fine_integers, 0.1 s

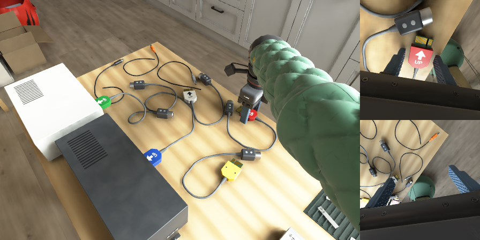R 847 -173 275, 0 0 -100, 0 -100 0, 110. L 534 85 13, 0 0 -100, -60 -80 0, 58. Camera 693 594 556, 7 -65 -76, -100 -9 -2
84651,-17272,27530,31398,3,-22,11000,53429,8485,1276,29737,-10006,-50,5781

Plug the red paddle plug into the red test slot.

84692,-17270,27496,31408,-5,-25,11000,53454,8512,1270,29736,-10000,-56,1780
